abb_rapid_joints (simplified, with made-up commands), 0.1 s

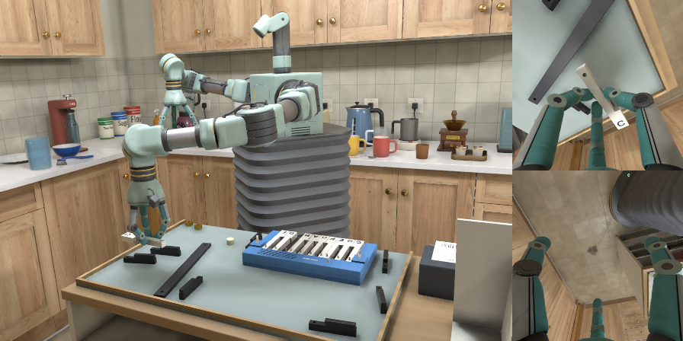R joints 102 56 -79 126 -118 128 117, 375 -253 276, 0 0 -100, 0 100 0, 142, tips 0 -82 147, 71 41 147, -71 41 147. L joints 83 53 -89 74 -124 101 29, 560 412 98, 1 0 -100, 78 63 1, 15, tips 0 18 147, 12 -8 145, -12 -8 146. Torso joints 427. Base. Camera 618 1487 505, -30 -93 -23, -95 32 -4
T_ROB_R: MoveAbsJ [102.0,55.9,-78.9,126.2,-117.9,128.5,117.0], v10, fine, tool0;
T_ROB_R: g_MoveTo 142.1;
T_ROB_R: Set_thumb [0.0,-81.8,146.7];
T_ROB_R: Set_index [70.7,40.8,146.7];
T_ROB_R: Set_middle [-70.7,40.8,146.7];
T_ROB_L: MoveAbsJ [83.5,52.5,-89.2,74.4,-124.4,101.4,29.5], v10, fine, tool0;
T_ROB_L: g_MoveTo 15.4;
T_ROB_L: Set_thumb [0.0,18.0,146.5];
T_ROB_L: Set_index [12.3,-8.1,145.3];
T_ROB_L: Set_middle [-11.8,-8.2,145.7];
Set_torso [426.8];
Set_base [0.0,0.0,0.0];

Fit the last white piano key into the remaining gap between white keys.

T_ROB_R: MoveAbsJ [102.0,55.9,-79.0,126.2,-117.9,128.5,117.0], v10, fine, tool0;
T_ROB_L: MoveAbsJ [84.5,65.9,-90.6,94.7,-123.5,100.9,19.1], v1000, fine, tool0;
T_ROB_L: g_MoveTo 0.6;
T_ROB_L: Set_thumb [0.0,13.6,144.3];
T_ROB_L: Set_index [9.9,-6.1,143.9];
T_ROB_L: Set_middle [-10.0,-6.1,144.1];
